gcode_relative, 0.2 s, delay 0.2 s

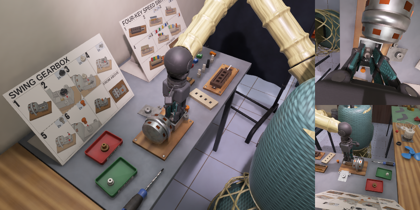R 500 104 91, 0 0 -100, 100 -6 0, 25. Camera 190 639 761, 41 -56 -72, -81 -59 0

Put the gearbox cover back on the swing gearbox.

G91 G1 X0.0 Y0.0 Z0.0 A0.0 B0.0 C0.0 S30.0
